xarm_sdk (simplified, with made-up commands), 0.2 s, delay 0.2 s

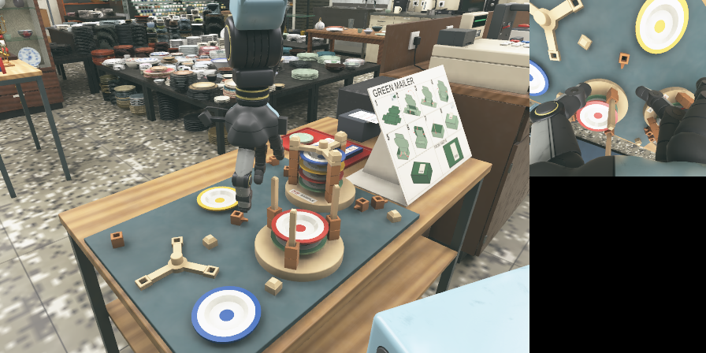R 662 155 123, 4 0 -100, 84 -54 3, 78, tips 0 -59 176, 30 125 156, 0 42 178, -30 125 157. Camera 54 342 480, 83 -29 -47, -33 -94 0
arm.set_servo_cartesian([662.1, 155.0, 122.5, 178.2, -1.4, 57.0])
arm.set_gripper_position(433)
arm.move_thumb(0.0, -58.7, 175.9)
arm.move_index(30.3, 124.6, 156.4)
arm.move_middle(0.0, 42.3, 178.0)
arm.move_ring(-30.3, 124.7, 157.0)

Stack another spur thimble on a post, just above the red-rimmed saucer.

arm.set_servo_cartesian([695.1, 179.6, 80.2, 176.7, 0.0, 50.9])
arm.set_gripper_position(273)
arm.move_thumb(0.0, -42.8, 176.0)
arm.move_index(30.3, 124.7, 156.3)
arm.move_middle(0.0, 27.9, 178.1)
arm.move_ring(-30.3, 124.6, 157.1)
